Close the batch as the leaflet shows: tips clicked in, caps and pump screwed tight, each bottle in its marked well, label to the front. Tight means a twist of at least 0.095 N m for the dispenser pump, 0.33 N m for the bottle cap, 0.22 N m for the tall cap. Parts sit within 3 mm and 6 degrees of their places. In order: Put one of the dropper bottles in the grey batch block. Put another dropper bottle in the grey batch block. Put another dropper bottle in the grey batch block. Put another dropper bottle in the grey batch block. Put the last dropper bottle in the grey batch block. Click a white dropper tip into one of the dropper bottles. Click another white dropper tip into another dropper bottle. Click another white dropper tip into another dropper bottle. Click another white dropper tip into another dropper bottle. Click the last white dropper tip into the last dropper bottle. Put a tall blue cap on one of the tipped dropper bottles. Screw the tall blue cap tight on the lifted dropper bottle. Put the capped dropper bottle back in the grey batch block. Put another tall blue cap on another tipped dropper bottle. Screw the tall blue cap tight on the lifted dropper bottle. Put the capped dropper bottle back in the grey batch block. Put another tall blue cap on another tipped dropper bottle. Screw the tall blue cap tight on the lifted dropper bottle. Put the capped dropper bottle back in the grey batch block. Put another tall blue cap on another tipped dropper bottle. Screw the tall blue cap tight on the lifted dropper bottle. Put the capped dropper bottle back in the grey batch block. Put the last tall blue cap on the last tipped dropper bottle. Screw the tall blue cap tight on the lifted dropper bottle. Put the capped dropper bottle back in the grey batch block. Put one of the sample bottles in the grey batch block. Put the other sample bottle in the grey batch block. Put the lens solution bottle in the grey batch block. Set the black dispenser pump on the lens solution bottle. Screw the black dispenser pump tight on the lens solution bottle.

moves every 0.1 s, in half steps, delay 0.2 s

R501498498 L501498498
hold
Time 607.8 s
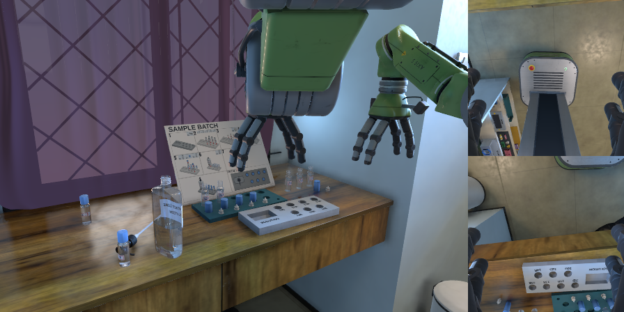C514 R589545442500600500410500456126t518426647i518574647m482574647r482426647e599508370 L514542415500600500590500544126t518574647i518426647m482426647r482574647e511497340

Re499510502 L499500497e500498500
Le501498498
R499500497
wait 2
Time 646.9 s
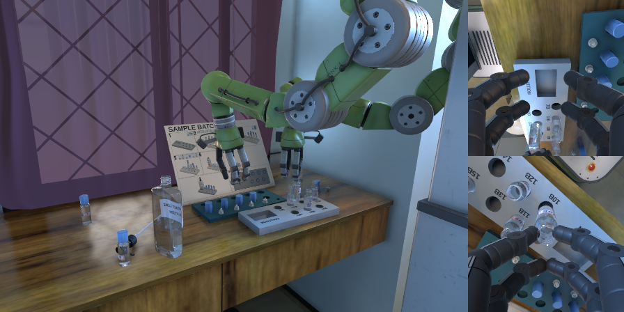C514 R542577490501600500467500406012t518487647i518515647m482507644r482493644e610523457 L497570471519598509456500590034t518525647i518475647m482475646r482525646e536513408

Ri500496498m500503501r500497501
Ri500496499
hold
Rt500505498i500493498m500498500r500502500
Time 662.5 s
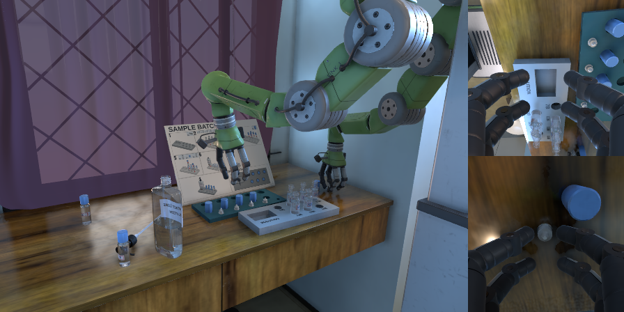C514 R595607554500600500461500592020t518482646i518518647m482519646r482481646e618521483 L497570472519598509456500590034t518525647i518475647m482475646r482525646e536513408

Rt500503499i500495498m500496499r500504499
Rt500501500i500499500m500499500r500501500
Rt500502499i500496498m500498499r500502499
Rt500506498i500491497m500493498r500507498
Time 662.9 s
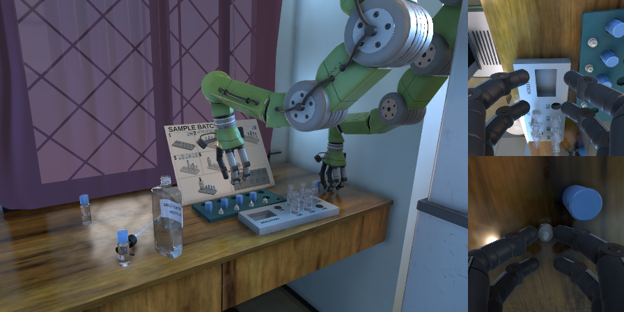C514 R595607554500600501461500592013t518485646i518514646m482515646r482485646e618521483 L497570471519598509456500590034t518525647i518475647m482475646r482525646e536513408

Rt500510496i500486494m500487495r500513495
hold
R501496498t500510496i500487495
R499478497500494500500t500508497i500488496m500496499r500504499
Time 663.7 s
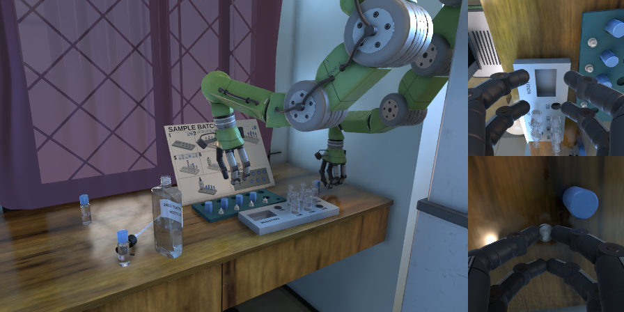C514 R595602554500600501457499590010t518487646i518513646m482507644r482493644e618522482 L497570472519598509456500590034t518525647i518475647m482475646r482525646e536513408

R423450429498454499500t500502499i500496499m500504501r500496501
R415462422498454499500i500497499m500504501r500496501
R413464421497454501500t500502499i500498499m500503501r500497501
R415464422497454501500m500503501r500497501
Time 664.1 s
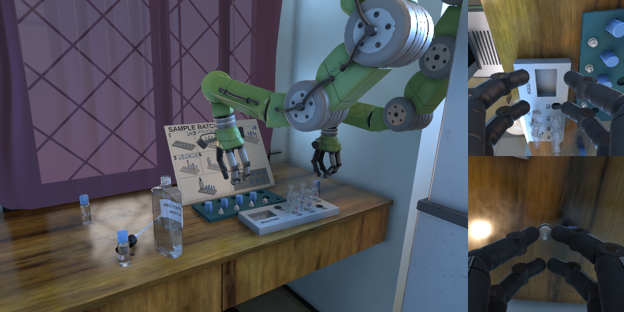C514 R583589542500600501432499574011t518486646i518513646m482509645r482491645e617524473 L497570471519598509456500590034t518525647i518475647m482475646r482525646e536513408

R415464422497454501500
R415464422497454501500i500497499m500501500r500499500
R415466422499454502500t500503499i500495498m500498499r500502499
R418472424500456500500t500504499i500493498m500496499r500504499
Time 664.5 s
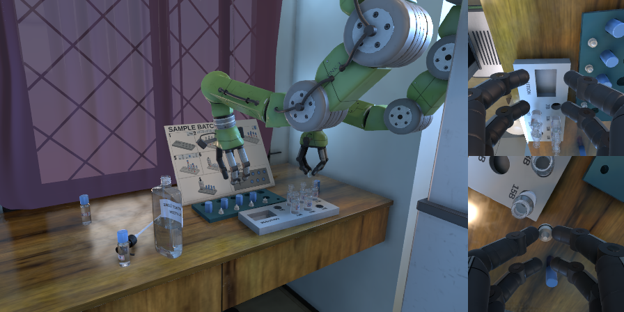C514 R565581526500600501412500548011t518486646i518514646m482512646r482488646e614524466 L497570472519598509457500590034t518525647i518475647m482475646r482525646e536513408

R428482432498460499500t500505498m500495498r500505498
R451504456497470501500i500493498
R477524476499480502500i500494498m500499500r500501500
R493524492499490502500t500503499i500495498m500502501r500498501
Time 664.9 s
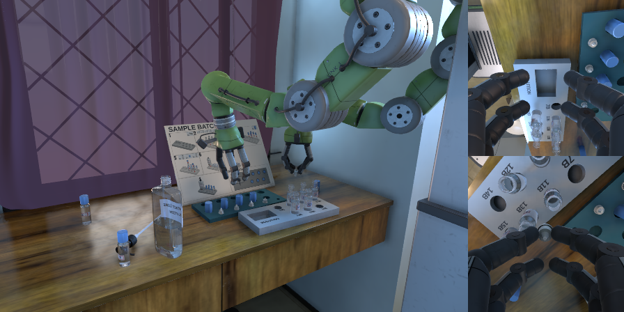C514 R548576511501600501402500518010t518486646i518513646m482510645r482490645e609523464 L497570471519598509457500590034t518525647i518475647m482475646r482525646e536513408

Ri500496498
Rt500502500i500497499m500503501r500497501
Rm500503501r500497501
R503500499t500502500i500498500
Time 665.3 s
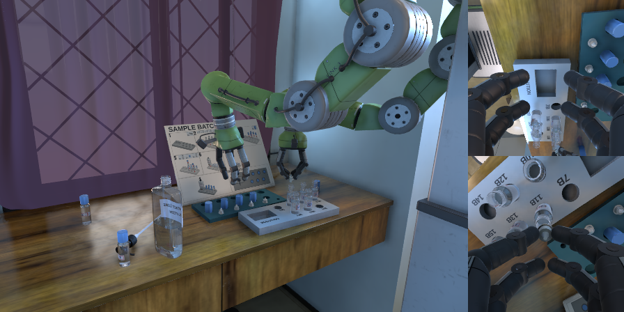C514 R545580508500600500400500509011t518486646i518513646m482509645r482491645e607523463 L497570471519598509456500590034t518525647i518475647m482475646r482525646e536513408

R505508498499500502500m500502501r500498501
R508518498
R505522498t500501499
R503520499m500501500r500499500
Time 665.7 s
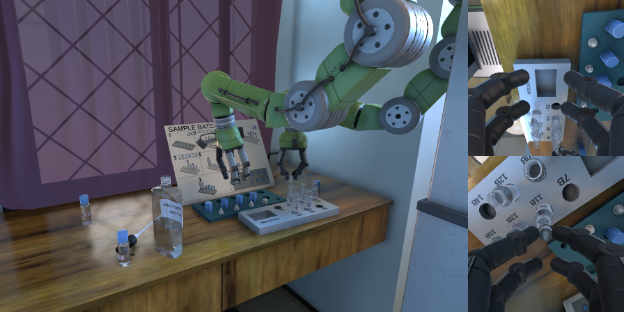C514 R545580508499600500400499509012t518486647i518514647m482512646r482488646e608523463 L497570471519598509456500590034t518525647i518475647m482475646r482525646e536513408

R503512499
hold
hold
Ri500498499
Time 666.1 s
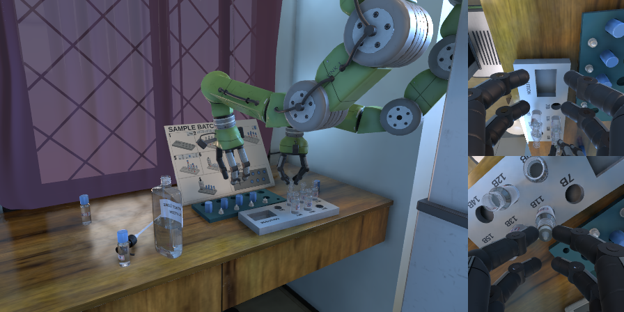C514 R546584508499600500400499509012t518486646i518514647m482513646r482487646e608524463 L497570471519598509456500590034t518525647i518475647m482475646r482525646e536513408

Rt500501500i500499500
Rt500499500i500501500
R501500498t500498500i500502500m500502500r500498500
Rt500497500i500502500m500503500r500497500
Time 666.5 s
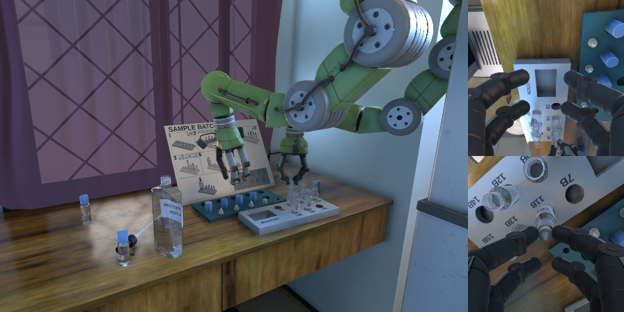C514 R546584508499600500400499509012t518486646i518514647m482513646r482487646e609524463 L497570471519598509456500590034t518525647i518475647m482475646r482525646e536513408

Rt500497500i500503500m500503500r500497500
Ri500504500m500503500r500497500
Ri500503500
Rt500499500r500498501
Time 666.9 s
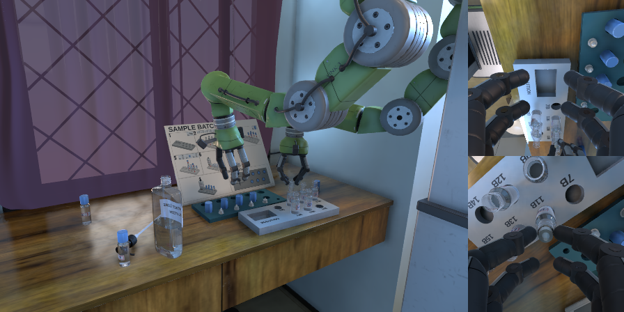C514 R546585508499600500400499509017t518483647i518516647m482516646r482484646e609524463 L497570471519598509456500590034t518525647i518475647m482475646r482525646e536513408

Rm500501501
R503498499
R503490499
R503482499
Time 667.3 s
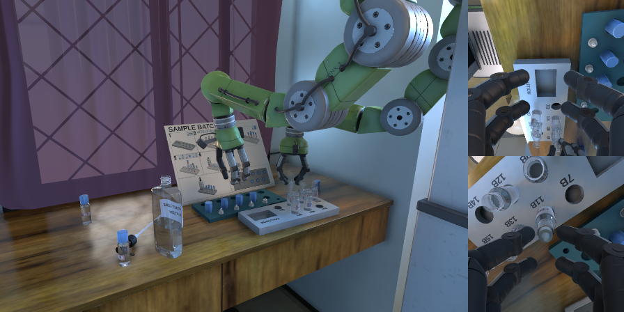C514 R546584508499600500400499509021t518482647i518519647m482518646r482482647e609524463 L497570471519598509456500590034t518525647i518475647m482475646r482525646e536513408

R502484501
hold
hold
R501500498t500503500i500496500m500496500r500504500
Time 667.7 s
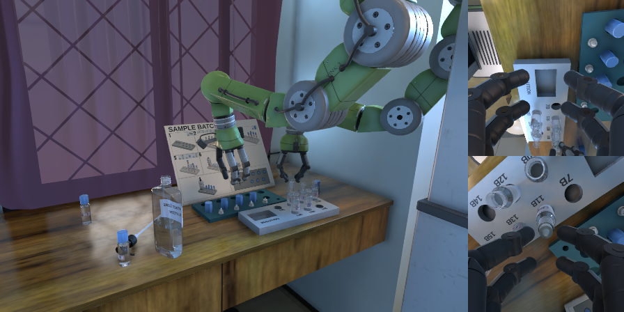C514 R546582508499600500400499509021t518482647i518519647m482518647r482482647e609524463 L497570471519598509456500590034t518525647i518475647m482475646r482525646e536513408

Rt500505500i500494500m500494500r500506500
Rt500505500
Rt500505500i500495499m500495499r500505499
Rt500507497i500488495m500488495r500512495
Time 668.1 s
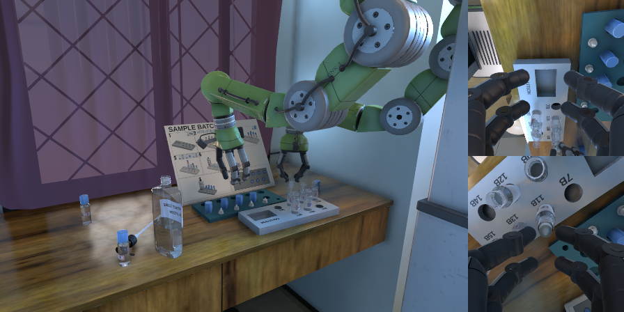C514 R546582508499600500400499509016t518484647i518516647m482515647r482484647e608524463 L497570471519598509456500590034t518525647i518475647m482475646r482525646e536513408

Rt500502500i500498500m500498500r500502500
Rt500505498i500492497m500492497r500508497
R504506497t500510496i500486494m500487494r500513494
R504512497t500509496i500487494m500487494r500513494
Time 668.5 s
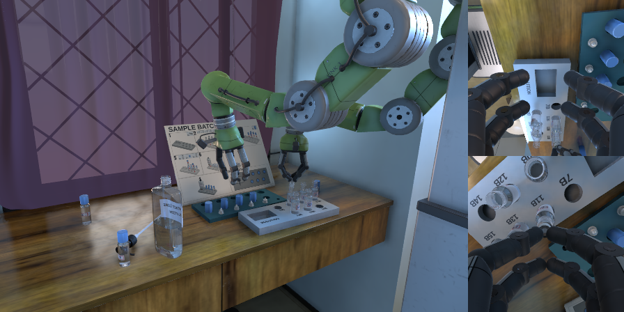C514 R546582508499600500400499509002t518490645i518508645m482507645r482493645e608524463 L497570471519598509456500590034t518525647i518475647m482475646r482525646e536513408

R506516497t500505498i500491496m500492497r500508497
R509520496t500502499i500493497m500495498r500505498
Rt500501500i500494498m500497499r500503499
Ri500495499m500497499r500503499
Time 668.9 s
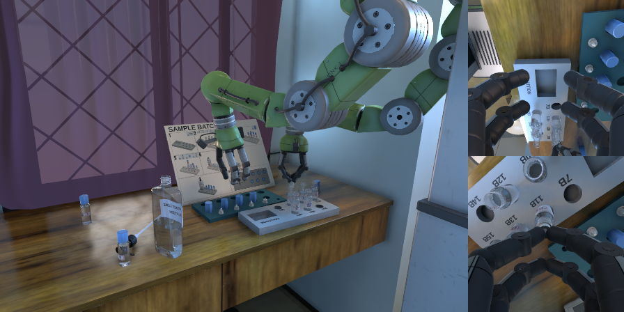C514 R545583508499600500400499509000t518492644i518508645m482506645r482494644e609524463 L497570471519598509456500590034t518525647i518475647m482475646r482525646e536513408

R506518497t500503500i500493498m500495498r500505498
Ri500492497m500494497r500506497
R506516497t500502500i500494498m500495498r500505498 L503500504t500497500i500503500m500502500r500498500
R505506498t500501500i500498500m500499500r500501500 L515510519499500502500t500496499i500506499m500506499r500495499
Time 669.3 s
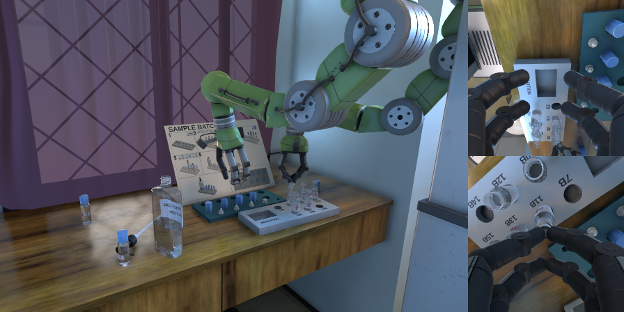C514 R545583508498600500400498509000t518492644i518509645m482506645r482494645e609524463 L497570471519598509456500590034t518525647i518475647m482475646r482525646e536513408

R503496499t500499500i500501500m500501500r500499500 L529522538497500505500t500486495i500521493m500521493r500480493
R502494501t500498500i500501500m500502500r500498500 L545534560498500508500t500498500i500503500m500503500r500497500
R502490501t500500499i500499500m500499500r500501500 L557542576497500510500t500490497i500514495m500514495r500486495
R504476497501496498500i500500499m500500499r500500499 L565548582496500512500t500506503i500490504m500491504r500509504
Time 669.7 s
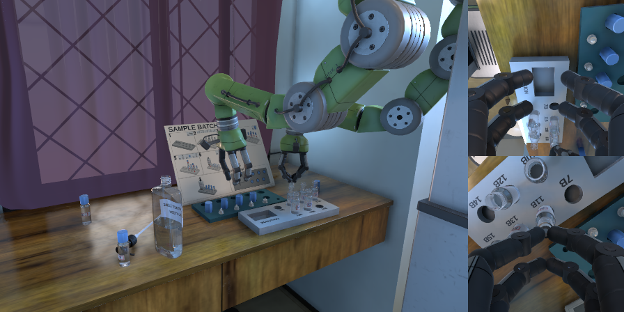C514 R546583508499600499400499509001t518492645i518509645m482507645r482493645e608524463 L500572475517598508456501590021t518520645i518482645m482482645r482519645e536514409

R509464500500488500500t500495501i500505501m500506501r500494501 L566548583496500512500
R531466510500464504500t500488502i500512501m500513501r500487501 L565548582499500511500
R558476520499436506500t500487502i500512501m500514501r500486501 L564548584499500511500i500495501m500495501
R577486526498418508500i500509501r500490501 L564548584497500510500
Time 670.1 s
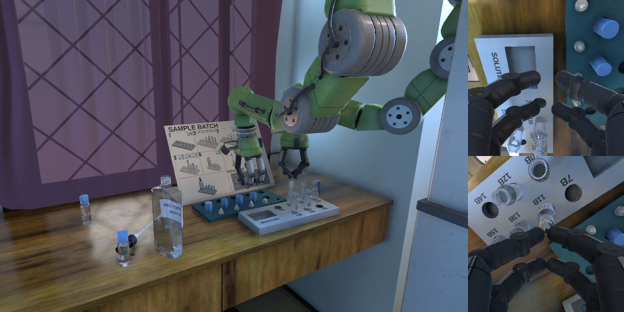C514 R546578508499600500400499505003t518491644i518510645m482508645r482492645e609523463 L512582492510599503457501590019t518519646i518483646m482483646r482517646e535516419

R584488529498410508500 L563546582497500510500
R584490529500408509500m500503501 L552540569500500509500
R584490529502408508500t500499500r500499500 L539528550502500505500
R585490528504408509500i500501500r500499500 L522514527
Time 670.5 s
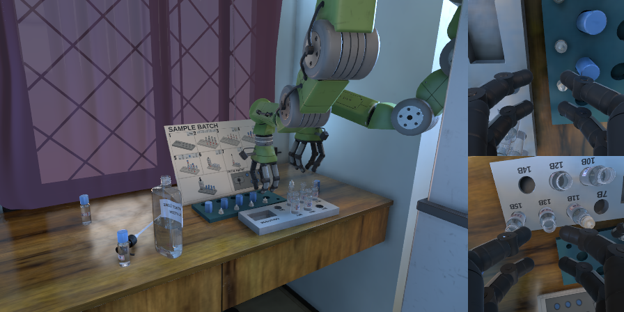C514 R560574513494600497412493454028t518478646i518522646m482521646r482478646e617524461 L524593509503600500457501590027t518521647i518479647m482479647r482521647e536515435

R583490527504408509500 L508504507502500501500
R583490527505408512500
R583490527507408513500
R584490529509408514500
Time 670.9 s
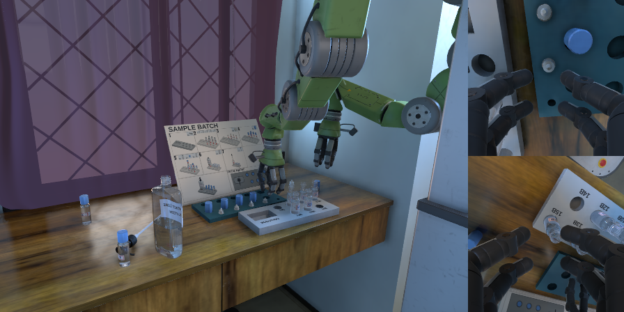C514 R577572520489599493460489409029t518477646i518523646m482523647r482477647e623523459 L529597517500600499457500590027t518521647i518479647m482479647r482521647e538513443

R581490530509410512500
R573492525509420512500
R559492521509436509500
R534496509506462506500
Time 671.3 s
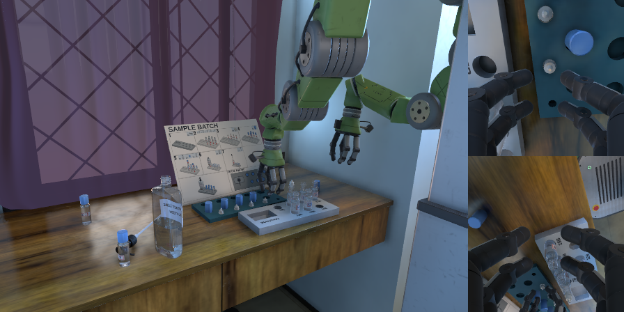C514 R595570526484598490525494403030t518477646i518523646m482523647r482477647e626520460 L529597517500600500457500590027t518521647i518479647m482479647r482521647e538513443

R512496502 L499498497
hold
R499498497
hold
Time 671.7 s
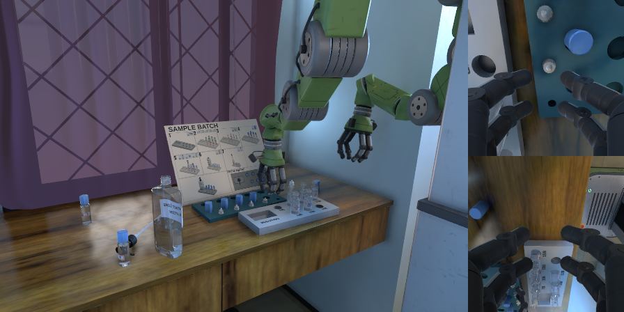C514 R603570529482598488553500415030t518477646i518523646m482523647r482477647e627518461 L529597517500600500457500590027t518521647i518479647m482479647r482521647e538513443

hold
R499500497
R497500496
hold
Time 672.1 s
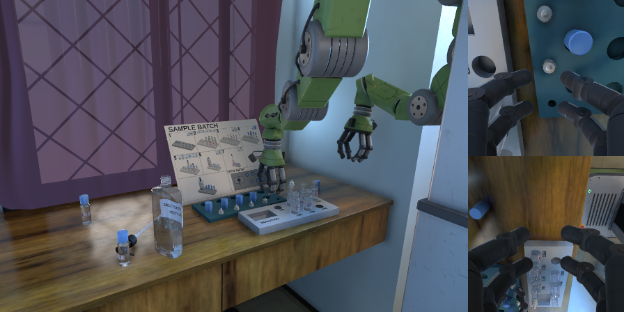C514 R603570529483598489553499415030t518477646i518523646m482523647r482477647e627518461 L529597517500600500457500590027t518521647i518479647m482479647r482521647e538513443

hold
hold
L499516502
L498534504
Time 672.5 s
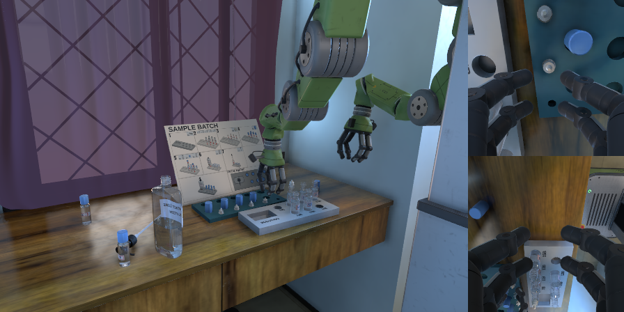C514 R602570529483598489553499415030t518477646i518523646m482523647r482477647e627518461 L529597517500600500457500590027t518521647i518479647m482479647r482521647e538513443

L497542501
L498534499t500497500i500503500m500503500r500497500
L499520497t500495500i500505500m500505500r500494500
Lt500495500i500505500m500505500
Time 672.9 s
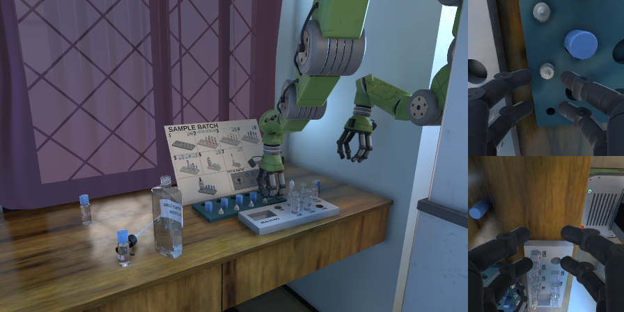C514 R602570529483598489553499415030t518477646i518523646m482523647r482477647e627518461 L529603517500600499457500590027t518521647i518479647m482479647r482521647e538513446

Lt500495500i500505500m500505500r500495500
Lt500496498i500505498m500505498r500495498
Lt500493497i500511496m500510496r500490496
L500498500t500490496i500515494m500515494r500485494
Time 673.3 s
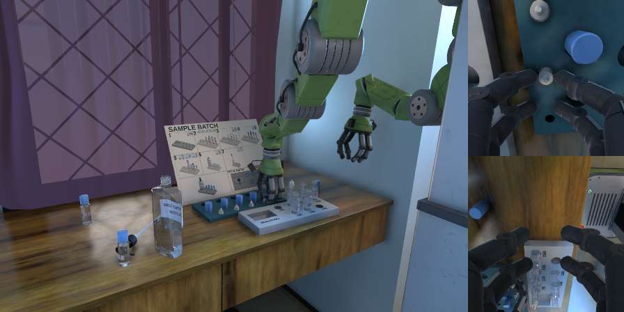C514 R602570529483598489553499415030t518477646i518523646m482523647r482477647e627518461 L529605517500600500457500590017t518516647i518483647m482483647r482516647e537513447

L500482500
L501462498500506500500t500491497
L509434496500526500500r500495498
L521412491500544500500t500493497i500511496m500504498r500496498
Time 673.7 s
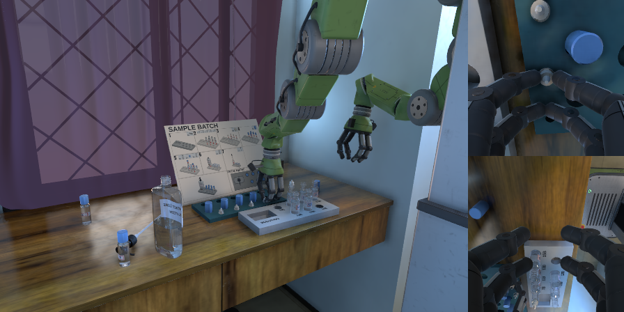C514 R602570529483598489553499415030t518477646i518523646m482523647r482477647e627518461 L529604518500600500457500590010t518513646i518487645m482494643r482506643e537513446

L543406484500556500500t500494498i500509497m500502500r500498500
L566414479498564499500t500495498i500507498m500501500r500499500
L586432471498566499500t500496498i500506498m500500501r500500501
L598448469498566499500t500497499i500505499m500499501r500501501
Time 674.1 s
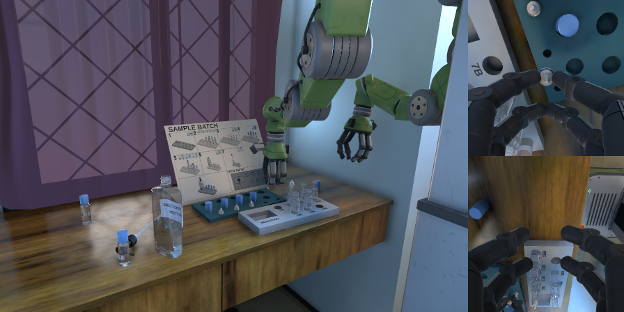C514 R602570529483598489553499415030t518477646i518523646m482523647r482477647e627518461 L533588516500600501482499598010t518513646i518487646m482494643r482506643e540513440

L598466469497562501500t500498500i500504499m500497501r500503501
L589480473498556499500t500499500i500502499m500497501r500503501
L561504480498542499500m500496501r500504501
L530524487498528499500i500501500
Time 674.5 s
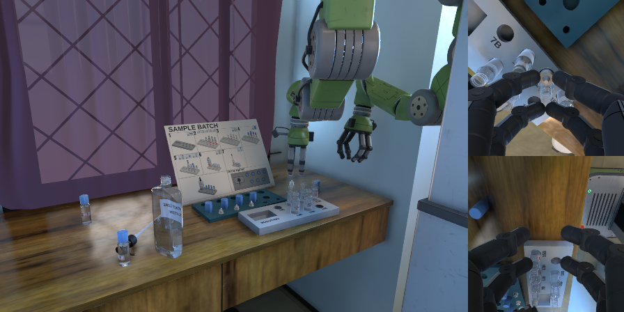C514 R602570529483598489553499415030t518477646i518523646m482523647r482477647e627518461 L552577511499600500528500596011t518513646i518487646m482492645r482508645e546511433

L510522494501514498500t500499500i500501500m500497501r500503501
L501510498501506498500
Lt500498499i500503499m500499500r500501500
L499498497t500498499i500502499
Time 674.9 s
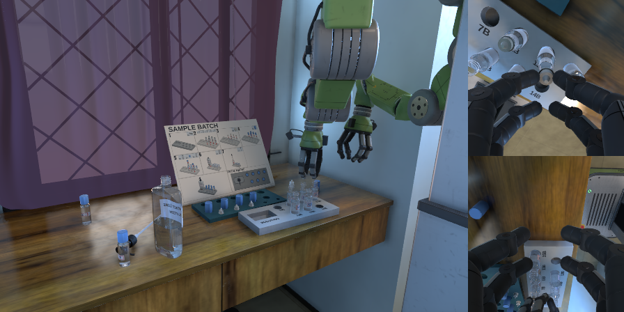C514 R602570529483598489553499415030t518477646i518523646m482523647r482477647e627518461 L561580508499600500549500587012t518514646i518486647m482488645r482511646e548512432

hold
Li500503499m500501500r500499500
L499504497t500496499i500506498m500504499r500496499
L500514496501500503500t500495499i500507498m500505499r500495499
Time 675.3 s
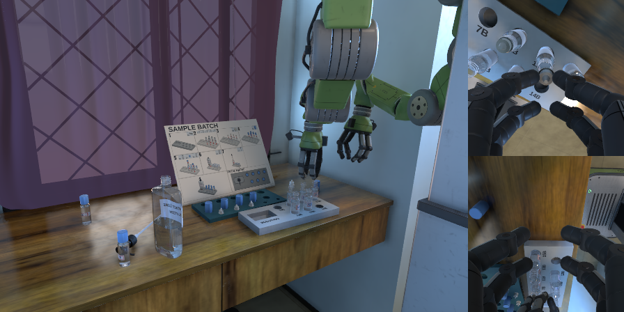C514 R602570529483598489553499415030t518477646i518523646m482523647r482477647e627518461 L561580508500600500550500587012t518513646i518486646m482487646r482512646e548512432

L498522495502500505500
L500524496t500497499i500505499m500501500r500499500
L499516497t500498499i500504499m500498501r500502501
Li500503499m500497501
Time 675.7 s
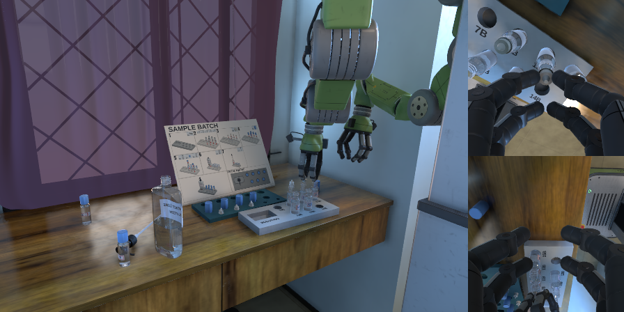C514 R602570529483598489553499415030t518477646i518523646m482523647r482477647e627518461 L561582508498600500550501587011t518513647i518486646m482492645r482508645e548513432

L499502497t500499499r500503501
Li500502499m500498500
Lr500502500
L499500497t500499500i500501500r500501500
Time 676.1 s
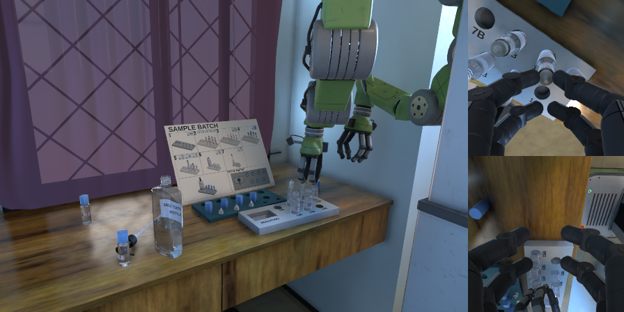C514 R602570529483598489553499415030t518477646i518523646m482523647r482477647e627518461 L561585508497600501550501587011t518513646i518486646m482490646r482510646e549513432

Lt500500501i500500501m500501500r500499500
Lt500501500i500499500m500499500r500499500
Lt500502500i500498500r500501500
Lt500502499i500498499m500497500r500503500
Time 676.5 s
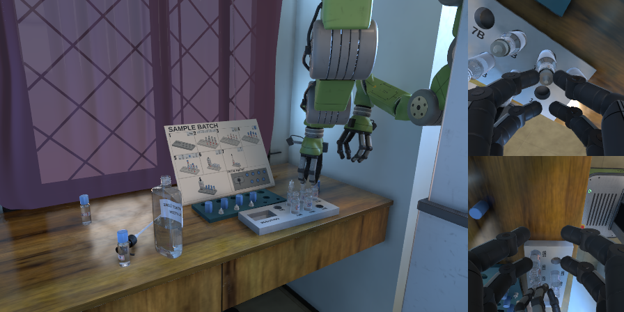C514 R602570529483598489553499415030t518477646i518523646m482523647r482477647e627518461 L561585508497600501550501587012t518514647i518486647m482489645r482511646e549514432

Lt500503500i500497500m500497500r500504500
Lt500503500m500495500r500506500
Lm500496501
Li500499500m500496501r500504501
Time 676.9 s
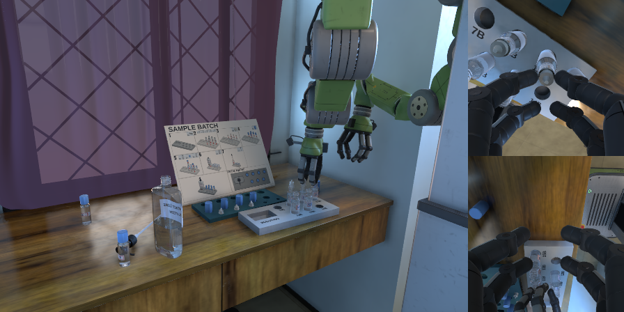C514 R602570529483598489553499415030t518477646i518523646m482523647r482477647e627518461 L561585508497600501550501587017t518516646i518484646m482487645r482513646e549514432

hold
L499494497501500498500
L499484497500498496500
L499482497t500495500i500505500m500504500r500495500
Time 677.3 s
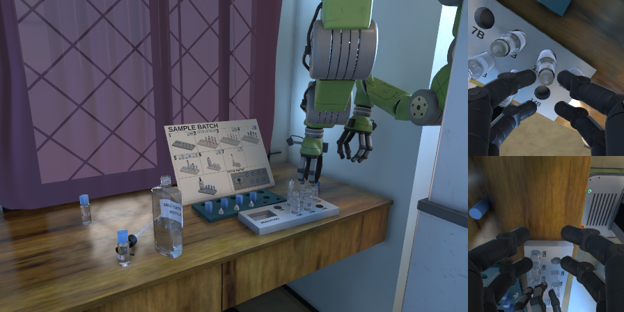C514 R602570529483598489553499415030t518477646i518523646m482523647r482477647e627518461 L561585508497600501550501587020t518518646i518482646m482482646r482518646e549514432

L499490497498500499500
Lm500504500r500495500
Lt500496500i500504500m500504500r500496500
Lt500496499i500506498m500505498r500494498
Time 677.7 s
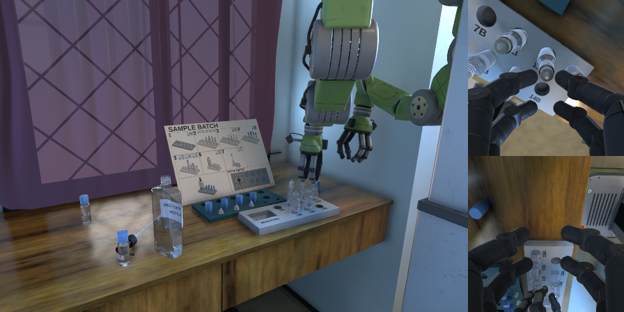C514 R602570529483598489553499415030t518477646i518523646m482523647r482477647e627518461 L561582508499600500549500587014t518515646i518485647m482484646r482515647e548513432

Lt500487495i500518492m500518493r500481492
Lt500499499i500502499m500502499r500497499
Lt500494498i500508497m500508498r500492497
L499504497t500493497i500509496m500510496r500490495
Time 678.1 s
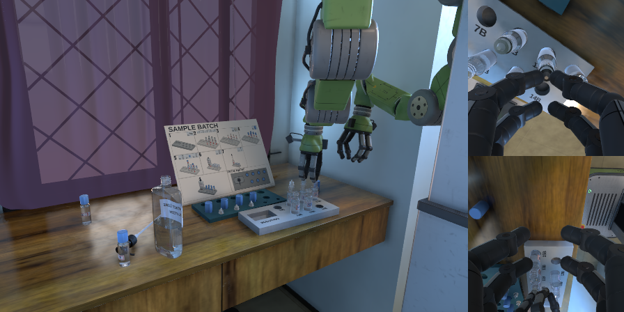C514 R602570529483598489553499415030t518477646i518523646m482523647r482477647e627518461 L561582508499600500549500587001t518509645i518492645m482491644r482507645e548513432

L500510496t500496499i500505499m500505498r500495498
L498516495t500498500i500502500m500502499r500497499
L498520492t500499500r500498500
L498522492i500501501m500501500r500498500
